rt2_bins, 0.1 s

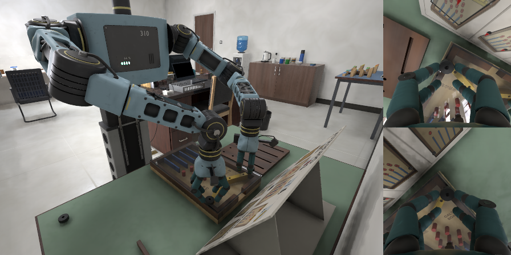R 494 -16 845, 1 0 -100, -63 -77 0, 25, tips 19 -21 130, 19 20 130, -19 18 130, -19 -19 130. L 490 180 843, 0 0 -100, 45 -89 0, 24, tips 18 20 130, 19 -20 130, -19 -19 129, -19 19 130. Base. Camera 783 -337 1256, -68 61 -41, 67 74 -2

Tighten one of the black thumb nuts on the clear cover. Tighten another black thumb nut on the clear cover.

0 129 129 128 128 128 106 204 128 129 128 128 129 128 128 127 128 128 130 128 128 130 128 128 128 106 202 128 130 128 128 127 128 128 129 128 128 127 128 128 128 128
